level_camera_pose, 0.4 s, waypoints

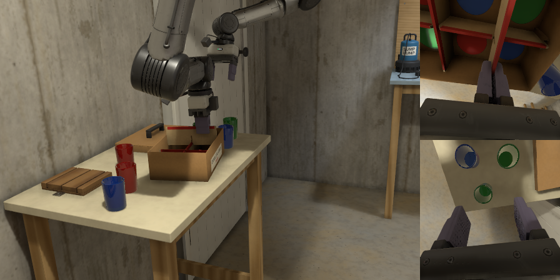R 26 212 1413, -13 95 -28, -91 0 41, 65. L -37 327 1178, 3 100 -1, 22 1 97, 2. Base. Camera 426, -2 29 96, 100 5 0
R506553603487595472409500541065 L491582544503600499522501597002 B500500500

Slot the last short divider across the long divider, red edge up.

R507553603 L491592544500600500522500597000
